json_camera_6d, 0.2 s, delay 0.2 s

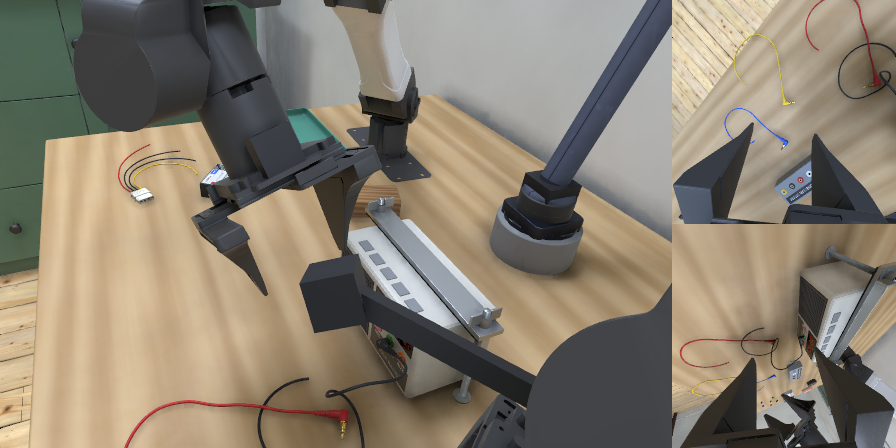R -31 31 432, 40 88 25, 84 -46 29, 75. L 29 162 238, -40 81 44, 49 -21 84, 75. Camera 1175, 5 -82 -57
{"right": {"position": [-0.031, 0.031, 0.432], "rotation": [-0.370, -0.092, 0.925, 0.837, -0.464, 0.289], "gripper": 0.075}, "left": {"position": [0.029, 0.162, 0.238], "rotation": [-0.772, -0.552, 0.313, 0.494, -0.212, 0.844], "gripper": 0.075}}

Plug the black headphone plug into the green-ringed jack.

{"right": {"position": [-0.055, 0.004, 0.438], "rotation": [-0.381, -0.036, 0.924, 0.840, -0.430, 0.330], "gripper": 0.074}, "left": {"position": [0.029, 0.162, 0.238], "rotation": [-0.772, -0.553, 0.313, 0.494, -0.212, 0.843], "gripper": 0.075}}
